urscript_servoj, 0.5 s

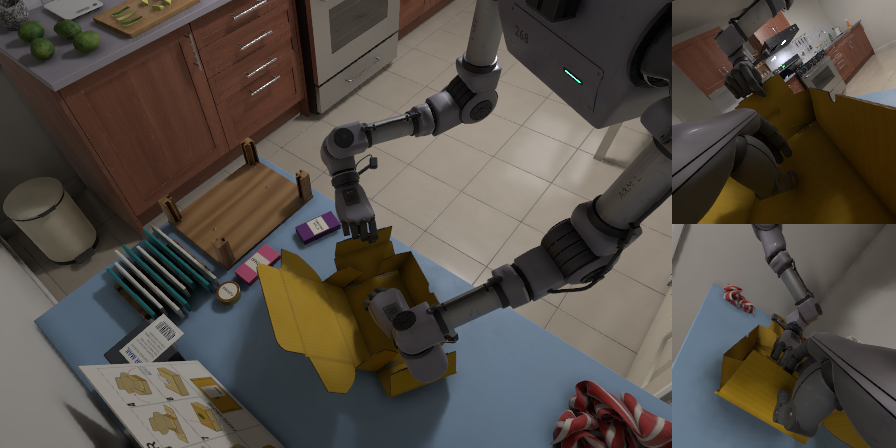R joints -9 5 100 61 -88 -87, 321 -118 109, 1 34 -94, 4 94 34, 0, tips 15 34 108, 21 51 110, 5 45 63, -12 43 55, -28 40 51. L joints -1 -7 72 57 -78 -104, 324 21 23, 1 -41 -91, -4 91 -41, 19, tips 15 -31 124, 22 -65 125, 5 -64 125, -12 -65 122, -32 -66 110. Torso joints 736. Base. Camera 548 478 963, -16 -61 -78, -94 32 -6
servoj([-0.1511, 0.0802, 1.7377, 1.0698, -1.5316, -1.5246]) # right
rq_move(255) # right
set_thumb([0.015, 0.034, 0.108]) # right
set_index([0.021, 0.051, 0.110]) # right
set_middle([0.005, 0.045, 0.063]) # right
set_ring([-0.012, 0.043, 0.055]) # right
set_little([-0.028, 0.040, 0.051]) # right
servoj([-0.0148, -0.1155, 1.2644, 0.9906, -1.3560, -1.8169]) # left
rq_move(206) # left
set_thumb([0.015, -0.031, 0.124]) # left
set_index([0.022, -0.065, 0.125]) # left
set_middle([0.005, -0.064, 0.125]) # left
set_ring([-0.012, -0.065, 0.122]) # left
set_little([-0.032, -0.066, 0.110]) # left
set_torso([0.736])
set_base([0.000, 0.000, 0.0000])

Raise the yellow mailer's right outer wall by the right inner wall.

servoj([-0.1513, -0.0935, 1.7739, 0.9068, -1.5845, -1.5142]) # right
set_thumb([0.017, 0.048, 0.102]) # right
set_index([0.020, 0.036, 0.098]) # right
set_middle([0.005, 0.046, 0.064]) # right
set_ring([-0.012, 0.042, 0.056]) # right
set_little([-0.027, 0.040, 0.051]) # right
servoj([-0.0034, -0.1106, 1.2177, 1.0069, -1.3382, -1.8515]) # left
rq_move(132) # left
set_thumb([0.010, -0.003, 0.125]) # left
set_middle([0.005, -0.065, 0.125]) # left
set_ring([-0.013, -0.066, 0.122]) # left
set_torso([0.735])
set_base([0.000, 0.000, -0.0003])
